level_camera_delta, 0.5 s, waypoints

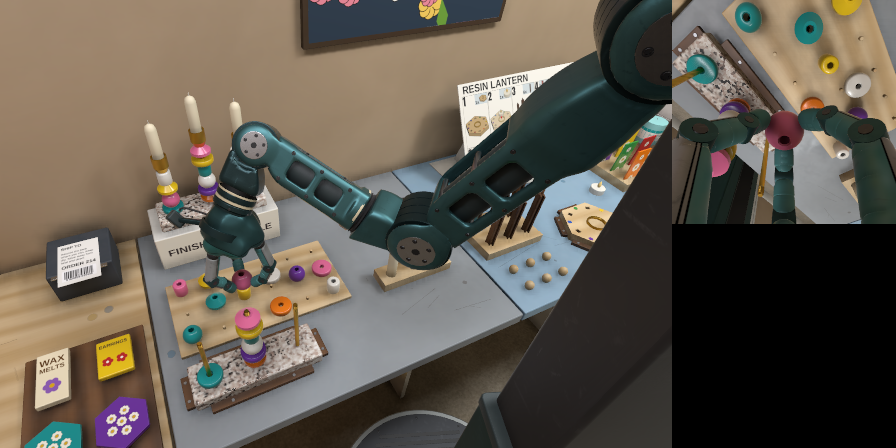R -145 572 477, 1 100 1, 64 -1 77, 29, tips 0 -23 152, 20 12 152, -20 12 152. Base. Camera 730, 2 68 73, 100 -3 0

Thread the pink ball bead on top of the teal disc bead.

R450456386499505500485t500510496i488493494m512493494 B500500500
